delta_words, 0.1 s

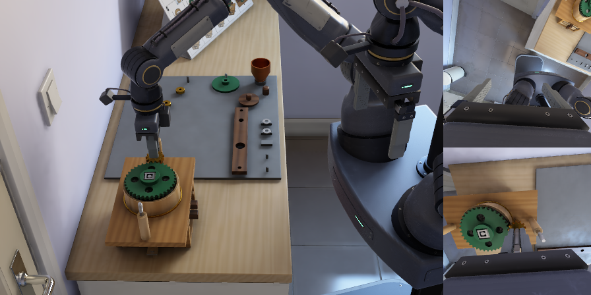R -187 904 1062, 0 100 1, 2 -1 100, 12. L 211 577 720, 0 100 0, -25 0 97, 110. Base. Camera 1070, -2 65 76, 100 4 0

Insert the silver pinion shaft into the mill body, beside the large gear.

R right 0 tipaway 0 open 15 L right 0 tipaway 0 B500500500
